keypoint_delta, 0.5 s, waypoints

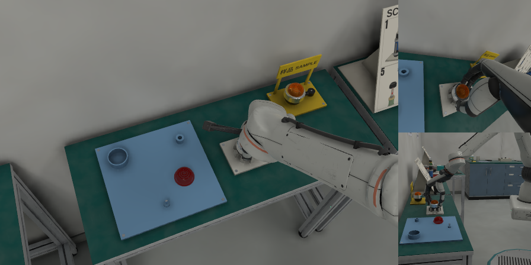R 165 830 495, -1 100 0, 32 0 95, 50, tips 22 31 176, 33 104 178, 8 101 177, -14 61 80, -31 60 72. Camera 880, 3 84 53, 100 -4 0

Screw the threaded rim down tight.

R495503499473501550534500450t504513498i499492499m501496499r500500500l501499500
